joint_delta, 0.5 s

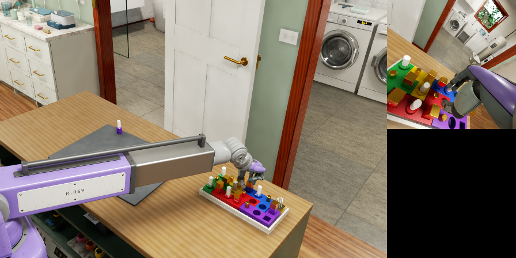R joints 10 84 230 10 -47 -17, 861 -101 114, 2 -2 -100, 100 6 2, 30, tips 15 25 122, 24 70 123, 6 70 123, -8 31 78, -19 32 70. Torso joints 702. Base. Camera 9 -794 982, 55 66 -52, 78 -62 5

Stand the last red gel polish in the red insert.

R391496456342509763501t500500500i500500500m500500500r500500499l500500500 B500500500
